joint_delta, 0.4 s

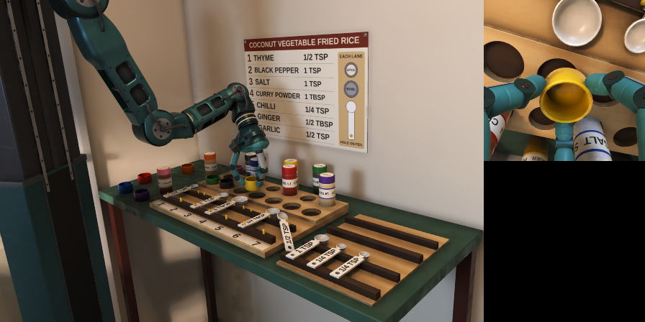R joints -55 17 89 -41 -107 -94, 359 277 75, -1 1 -100, -73 68 1, 41, tips 0 -28 152, 26 15 152, -24 14 152. Torso joints 811. Base. Camera 703 -850 479, -30 91 -28, 95 29 -7

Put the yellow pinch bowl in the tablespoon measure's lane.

R508510446501526537485t500514494i483488492m516490493 B500500500
